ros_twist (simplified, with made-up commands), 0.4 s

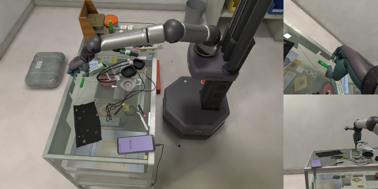R 750 276 803, 0 0 -100, 100 3 0, 15, tips 17 26 106, 17 68 107, 6 43 74, -10 40 66, -21 39 59. Camera 385 966 1631, 3 -58 -81, -100 -6 0

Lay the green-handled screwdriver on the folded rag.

twist: {linear: {x: -0.001, y: 0.000, z: -0.005}, angular: {x: 0.00, y: 0.00, z: 0.00}}
gripper: {position: 0.015}
thumb: {thumb_x: 0.000, thumb_y: 0.000, thumb_z: 0.000}
index: {index_x: 0.000, index_y: 0.000, index_z: 0.000}
middle: {middle_x: 0.000, middle_y: 0.000, middle_z: 0.000}
ring: {ring_x: 0.000, ring_y: 0.000, ring_z: 0.000}
little: {little_x: 0.000, little_y: 0.000, little_z: 0.000}
